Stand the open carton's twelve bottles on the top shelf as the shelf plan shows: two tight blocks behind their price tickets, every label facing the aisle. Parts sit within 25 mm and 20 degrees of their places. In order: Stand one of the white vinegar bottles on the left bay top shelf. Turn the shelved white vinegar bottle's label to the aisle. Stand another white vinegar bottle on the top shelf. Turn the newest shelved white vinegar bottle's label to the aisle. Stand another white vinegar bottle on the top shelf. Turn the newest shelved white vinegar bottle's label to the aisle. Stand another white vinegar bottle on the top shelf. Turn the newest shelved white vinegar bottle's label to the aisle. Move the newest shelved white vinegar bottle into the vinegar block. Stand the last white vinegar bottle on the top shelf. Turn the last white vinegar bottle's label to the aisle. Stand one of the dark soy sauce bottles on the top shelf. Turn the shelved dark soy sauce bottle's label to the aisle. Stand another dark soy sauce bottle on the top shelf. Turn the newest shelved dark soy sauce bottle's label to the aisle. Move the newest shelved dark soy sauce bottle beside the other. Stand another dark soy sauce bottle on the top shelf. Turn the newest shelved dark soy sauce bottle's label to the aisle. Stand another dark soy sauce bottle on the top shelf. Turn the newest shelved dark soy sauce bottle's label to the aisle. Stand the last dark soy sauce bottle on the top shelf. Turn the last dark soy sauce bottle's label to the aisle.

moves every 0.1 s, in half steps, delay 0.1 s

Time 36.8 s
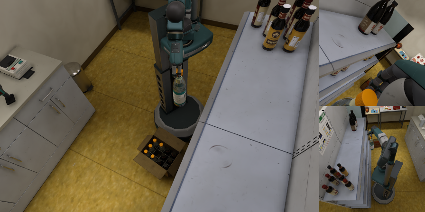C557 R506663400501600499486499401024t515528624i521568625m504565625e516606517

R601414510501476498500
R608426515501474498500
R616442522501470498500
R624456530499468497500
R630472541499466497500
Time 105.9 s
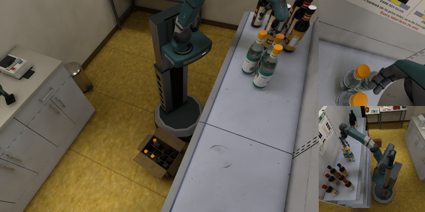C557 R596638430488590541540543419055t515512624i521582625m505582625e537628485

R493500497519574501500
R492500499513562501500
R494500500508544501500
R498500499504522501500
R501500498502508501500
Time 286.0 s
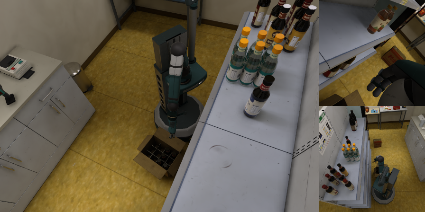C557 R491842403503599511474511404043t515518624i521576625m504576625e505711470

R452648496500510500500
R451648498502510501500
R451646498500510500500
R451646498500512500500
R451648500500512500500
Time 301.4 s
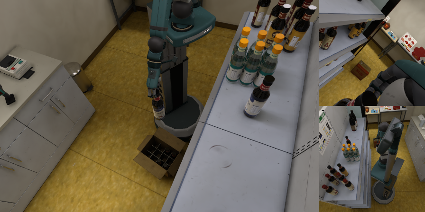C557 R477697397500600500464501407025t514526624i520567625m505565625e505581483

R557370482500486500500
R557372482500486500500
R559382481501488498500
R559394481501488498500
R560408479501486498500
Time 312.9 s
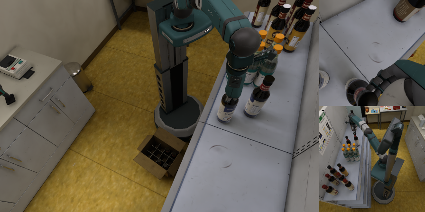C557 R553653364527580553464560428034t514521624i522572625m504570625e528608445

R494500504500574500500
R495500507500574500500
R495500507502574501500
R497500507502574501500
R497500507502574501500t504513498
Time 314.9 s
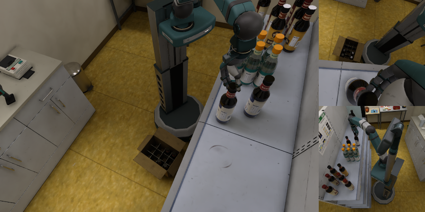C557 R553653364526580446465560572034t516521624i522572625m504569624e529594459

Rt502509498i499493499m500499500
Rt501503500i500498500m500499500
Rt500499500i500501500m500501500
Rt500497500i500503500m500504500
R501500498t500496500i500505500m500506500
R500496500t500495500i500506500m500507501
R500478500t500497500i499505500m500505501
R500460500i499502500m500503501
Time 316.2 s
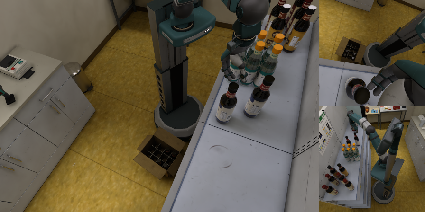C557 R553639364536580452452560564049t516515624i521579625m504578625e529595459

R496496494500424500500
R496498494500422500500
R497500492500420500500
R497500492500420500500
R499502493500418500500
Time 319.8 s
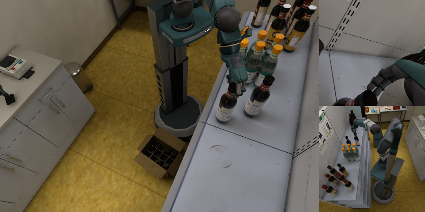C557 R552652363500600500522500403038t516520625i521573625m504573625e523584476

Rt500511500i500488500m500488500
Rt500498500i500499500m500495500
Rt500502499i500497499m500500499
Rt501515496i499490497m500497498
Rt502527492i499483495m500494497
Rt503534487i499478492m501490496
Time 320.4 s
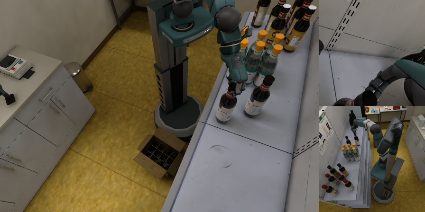C557 R552652363500600500522500403026t515524624i521567626m504564625e523584476

Rt503533488
Ri499477492
hold
hold
R500498500
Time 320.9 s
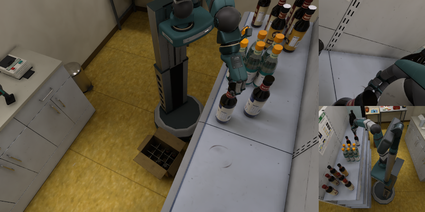C557 R552652363500600500522500402024t515526624i523566626m504564625e523584476

R500494500
R500482500
R500470500
R500464500500500500500
R499462502
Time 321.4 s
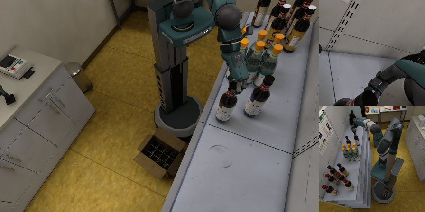C557 R552649363500600500522500403024t514526624i523566626m505564625e523584476

R499474502t505532488m500490496
hold
hold
hold
hold
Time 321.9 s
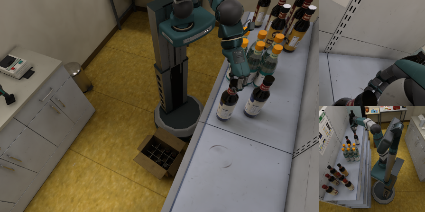C557 R552646363500600500522500403024t515526624i523566626m504564625e523584476

R500492504
R500492506
Rt506533487
hold
hold
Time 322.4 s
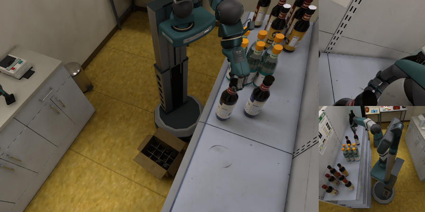C557 R552646363500600500522500403024t516526624i523566626m504564625e523584477

R503494499
R507494499
R512494496500498500500
R519494495
R525496491500496500500
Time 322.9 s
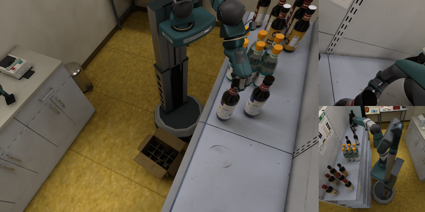C557 R555646362500600500523500403024t516526624i523567626m504564625e524584475

R532496489
R537496487499496497500t504532488i497477491
R542496487499496497500
R545496485501496498500
R543496485501494498500
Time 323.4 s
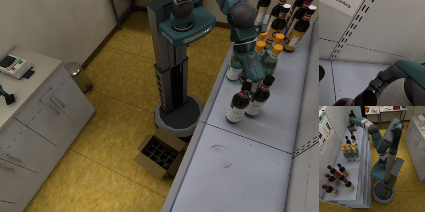C557 R565646358501600501527500404024t517526624i521567626m504564625e527588469

R539496488
R536496491499496497500
R529494492t502532488
R522494494498498499500
R516494498500498500500
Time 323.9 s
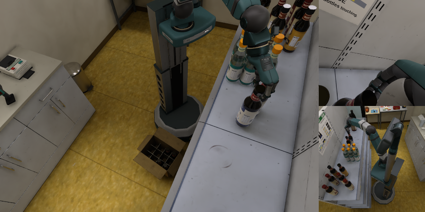C557 R573647355502600500530500405024t517526624i521567626m504563625e531591465

R512494498500498500500
hold
R501494503t501532488
hold
hold
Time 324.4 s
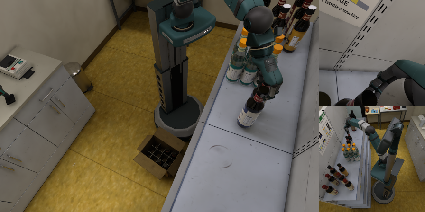C557 R575647354502600501531500405024t516526624i521567626m504564625e531592464

hold
R501494503
R502496501
R506498500
R510500497
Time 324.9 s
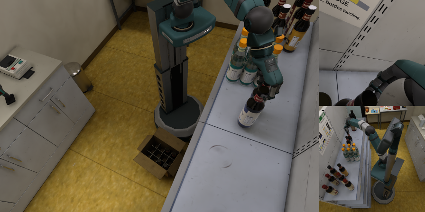C557 R576647354502600501531500405024t516526624i521567626m504564625e532592464

R512502498499500497500
R512504498
R511504500t501532488
R509504499
R504506500
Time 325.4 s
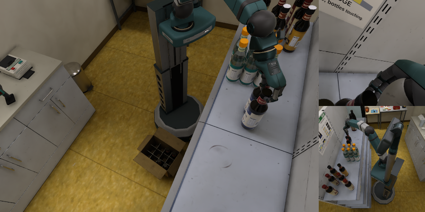C557 R579650353503600500531499405024t515526624i521567626m504564625e533593462

R502506501
R499502502
R499498504
hold
hold
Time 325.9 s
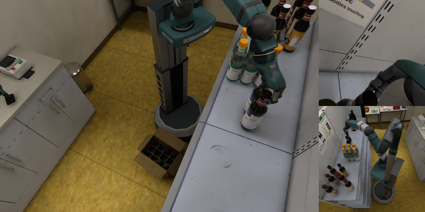C557 R579652353504600500531499405024t515526624i521567626m504564625e533593462

hold
R499502502t501517495i500488496m500495498
Rt501500500i500499500m500499500
Rt500498500i500502500m500502500
Rt500496500i499504500m500504500
R500498500t500491500i500510500m500511500
R500488500t500490500i500512499m501514500
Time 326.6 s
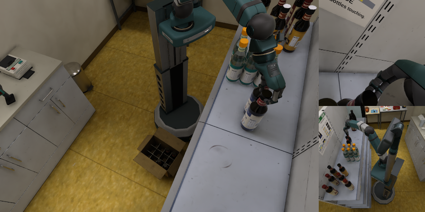C557 R579652353504600500531499405032t515522624i521571626m503568625e533594462

R499468502t500494500i500507499m501510500
R497454503t500499500i500501500m500503500
R478452513502502501500i500498500m500499500
R454460525502506501500
R422474544502510501500
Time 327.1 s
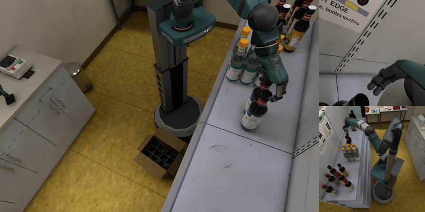C557 R577644354503600501530499405048t515515624i521579625m504578625e532592463

R398488563501512503500
R386496575503514503500
R388498582503514503500
R391500586503514503500
R395500592505514504500
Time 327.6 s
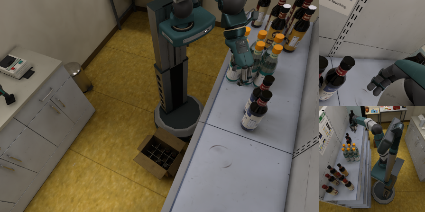C557 R550640373502600501519501402047t515516624i521578625m504578625e520579489

R397500597505516504500
R402500601505516504500
R409500604505516504500
R419500601505514504500
R438500581506512502500
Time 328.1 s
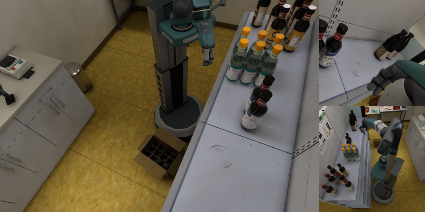C557 R528640396501600503506503400047t515516625i521578625m504578625e515577511

R458500557504508501500
R476500527
hold
R494500500502500501500
R496500499
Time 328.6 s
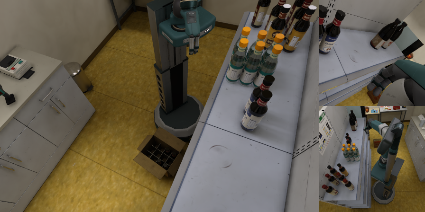C557 R519640410500600505500505400047t515516624i521578625m504578625e515578524

hold
hold
hold
R499500497
hold
hold
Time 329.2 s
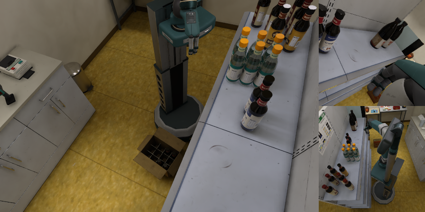C557 R519640409500600505500505400047t515516624i521578625m504578625e515578523

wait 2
R500506500e500506500
R500512500e500514500
R500520500e500522500
R500526500e500526500
R500532500e500532500
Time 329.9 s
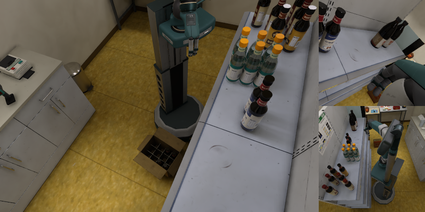C557 R519643409500600505500505400047t515516625i521578625m504578625e515580523

R500538500e500538500
R500544500e500542500
R500550500e500542500
R500550500e500542500
R500546500e500542500
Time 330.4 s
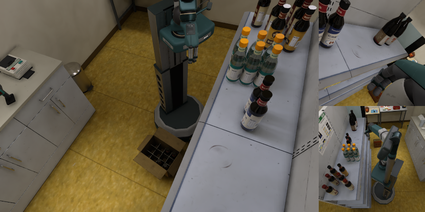C557 R519655409500600505500505400047t515516625i521578625m504578625e515592523

R500542500e500542500
R500544500e500542500
R500544500e500542500
R500540500e500542500
R500540500e500542500
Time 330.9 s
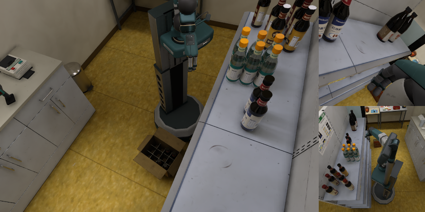C557 R519667409500600505500505400047t515516625i521578625m504578625e515604523

R500542500e500542500
R500542500e500542500
R500540500e500542500
R498542499e500542500
R498542499e500542500
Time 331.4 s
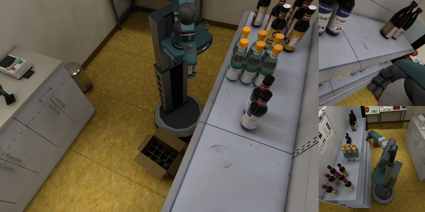C557 R519678409500600505500505400047t515516625i521578625m504578625e515615523

R500542500e500542500
R500540500e499542502
R500540500e499542502
R500542500e500542500
R500544500e500542500
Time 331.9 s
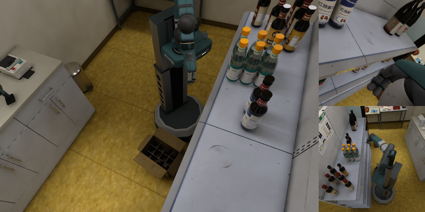C557 R519689409500600505500505400047t515516624i521578625m504578625e515626523

R500542500e500542500
R500540500e500542500
R500540500e500542500
R500544500e500542500
R500542500e500542500
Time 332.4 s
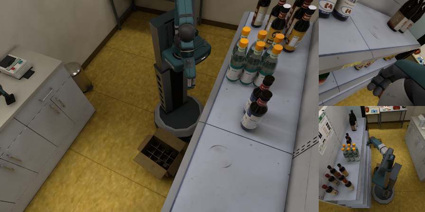C557 R519700409500600505500505400047t515516625i521578625m504578625e515637523

R500540500e500542500
R500542500e500542500
R500542500e500542500
R500542500e500542500
R500542500e500542500
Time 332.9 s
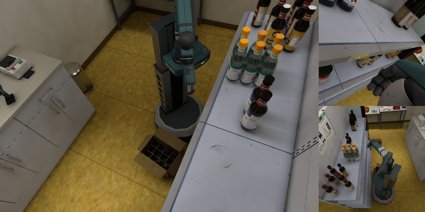C557 R519711409500600505500505400047t515516625i521578625m504578625e515648523

R500542500e500542500
R498542499e500542500
R498540499e500542500
R500540500e500542500
R500540500e499542502
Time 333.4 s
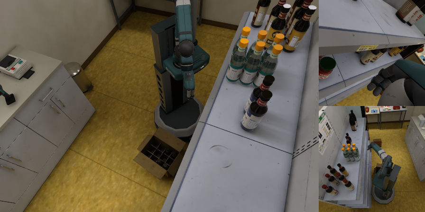C557 R519722409500600505500505400047t515516625i521578625m504578625e515659523

R500542500e500542500
R500542500e500542500
R500542500e500542500
R500540500e500542500
R500538500e499542502
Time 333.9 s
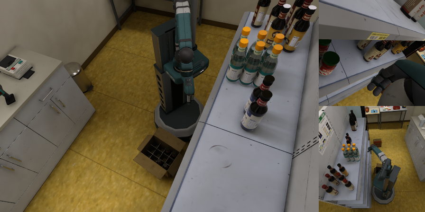C557 R519733409500600505500505400047t515516624i521578625m504578625e515670523

R500532500e499542502
R500524500e499536502
R500516500e499524502
R500512500e500510500
hold
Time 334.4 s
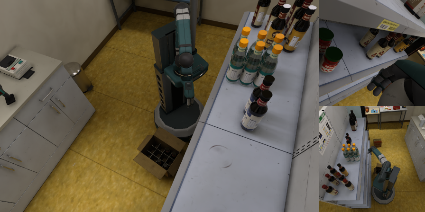C557 R519740409500600505500505400047t515516625i521578625m504578625e515678524

hold
hold
hold
R498506499
R498518499e500518500
R500534500e500536500
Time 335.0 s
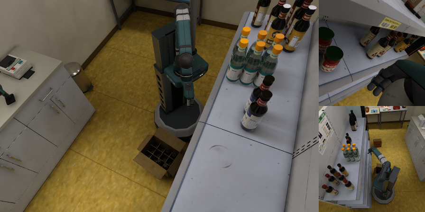C557 R519741409500600505500505400047t515516624i521578625m504578625e515679523

R500548500e500546500
R500552500e500544500
R500550500e500544500
R500544500e500544500
R500544500e500544500
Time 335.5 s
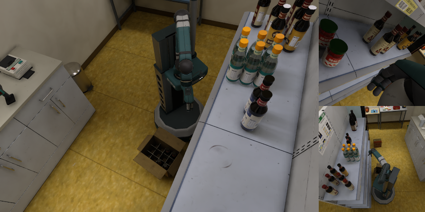C557 R519752409500600505500505400047t515516624i521578625m504578625e515688523

R500544500e500544500
R500536500e499544502
R500518500e499532502
hold
hold
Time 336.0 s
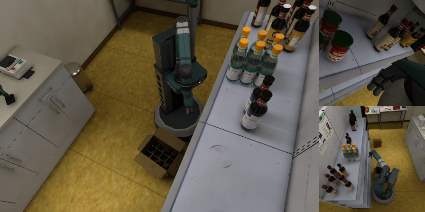C557 R519762409500600506500506400047t515516624i521578625m504578625e515699523

hold
hold
R494524500t500502500i500498500m500498500
R487550499501498503500t500505500i500497500m500499500
R477586497502498505500t500501500i501500500
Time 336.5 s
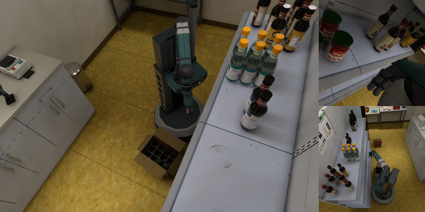C557 R518763409500600505500505400046t515516625i521578625m504577625e515699523

R469616496503496508500t500508499i500495500m500497500
R462638498503496510500t500499500i500499500m500499500
R460646499503496510500
R459648501504496510500i500502500
R459648501504494510500
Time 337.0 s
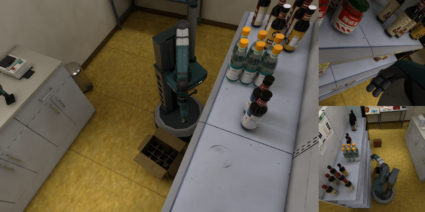C557 R510797409492599509503509400041t515519624i521575625m504575625e515698506

R456650502504494510500
R455650504505496509500
R455650504503496508500
R457650505503494508500
R457650505503494508500
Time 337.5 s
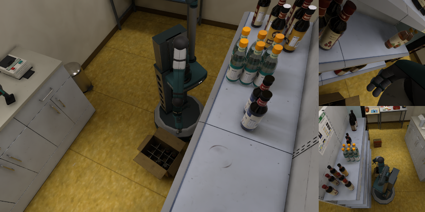C557 R499837410484598514506515401043t515518625i521576625m504576625e508707472

R457648506503494508500
R458650507503494508500
R458650507505494509500
R458650507505494509500
R460650510503494508500
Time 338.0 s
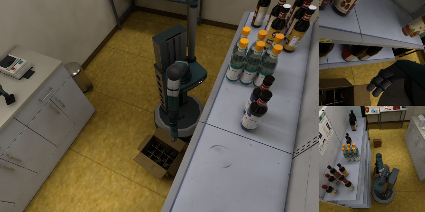C557 R488876412477596518510521403043t515518625i521576625m504576625e496735442

R459650512503494508500
R459650512506494507500
R461650512506496507500
R463648511504496506500
R468642509502496505500
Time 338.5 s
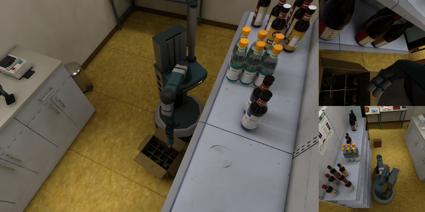C557 R477915415471593522513527405043t515518625i521576625m504576625e484773431

R475636507502496505500
R485624505
R495608502
R500580500
R501552498
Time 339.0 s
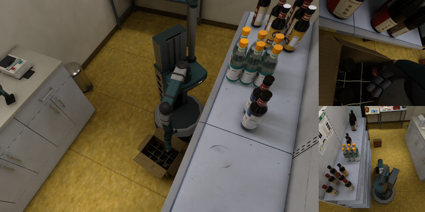C557 R473947417468592523515529405043t515518625i521576625m504576625e482803433

R501526498
hold
hold
hold
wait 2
R501512498492498503500
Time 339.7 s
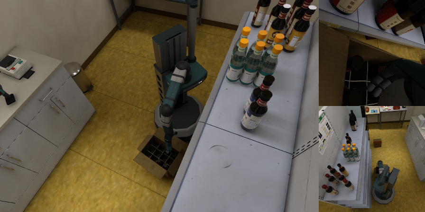C557 R473952417468592522515528405043t515518625i521576625m504576625e483806434

R501526498484498507500
R502538501487500506500
R501540498490500503500
R503536499495500502500
R502526501
